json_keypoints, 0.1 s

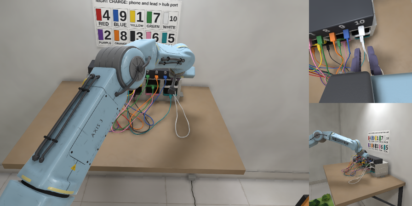R 844 -42 174, 60 24 -76, 37 -93 0, 16. Camera 15 -242 609, 78 27 -56, 36 -93 5
{"arm": {"points": [771.9, -70.8, 265.3, 837.4, -25.7, 173.7, 850.6, -59.2, 173.7]}}

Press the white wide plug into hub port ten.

{"arm": {"points": [771.6, -70.9, 265.3, 837.1, -26.0, 173.7, 850.3, -59.4, 173.7]}}
